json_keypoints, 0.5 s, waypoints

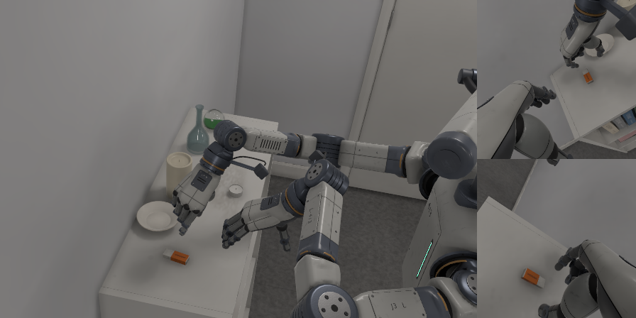R 584 -67 104, 22 -7 -97, 28 96 0, 37, tips 15 10 125, 16 82 126, 6 44 74, -10 40 66, -21 39 59. L 420 39 193, 0 0 -100, -100 0 0, 96, tips 15 12 123, 21 -106 124, 4 -106 125, -13 -107 122, -28 -104 102. Camera 381 816 987, 10 -79 -61, -98 -19 8
{"right": {"points": [557.7, -58.5, 221.1, 576.1, -94.4, 104.5, 592.4, -39.5, 104.2], "thumb": [15.3, 10.3, 124.5], "index": [15.6, 81.6, 125.5], "middle": [6.4, 43.7, 73.8], "ring": [-10.1, 40.0, 65.8], "little": [-21.2, 39.0, 59.3]}, "left": {"points": [419.8, 39.3, 313.4, 361.8, 39.4, 193.4, 477.8, 39.5, 193.4], "thumb": [15.0, 12.0, 123.1], "index": [21.1, -105.6, 124.2], "middle": [4.0, -106.2, 125.3], "ring": [-12.6, -106.9, 121.5], "little": [-28.2, -104.4, 102.2]}}

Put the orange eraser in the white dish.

{"right": {"points": [581.0, -33.8, 180.3, 606.8, -65.8, 64.4, 616.3, -12.8, 64.3], "thumb": [15.2, 12.6, 124.1], "middle": [6.9, 43.7, 74.2], "ring": [-10.2, 40.3, 66.3], "little": [-20.8, 38.6, 59.4]}, "left": {"points": [419.5, 39.4, 314.4, 361.5, 39.4, 194.4, 477.5, 39.4, 194.4]}}
